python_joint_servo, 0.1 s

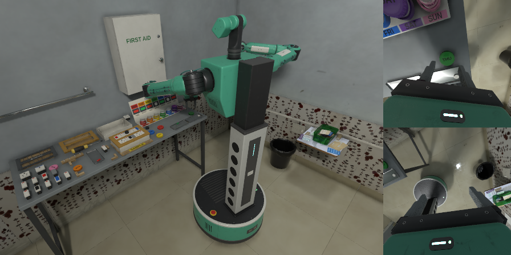R joints 105 80 -94 131 -81 97 -127, 404 -363 1075, 0 0 -100, -1 -100 0, 110. L joints 71 22 -93 98 -109 82 -115, 524 26 825, -1 -1 -100, -21 -98 1, 59. Torso joints 656. Base. Camera -866 780 1605, 75 -40 -53, -49 -87 -3
right.servo_j([1.837, 1.389, -1.634, 2.294, -1.410, 1.686, -2.221])
right.gripper.move(0.110)
left.servo_j([1.235, 0.389, -1.625, 1.715, -1.898, 1.431, -2.003])
left.gripper.move(0.059)
torso.move(0.656)
base.move(0.000, 0.000, 0.000)

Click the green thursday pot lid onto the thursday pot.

left.servo_j([1.199, 0.380, -1.648, 1.674, -1.932, 1.391, -2.020])
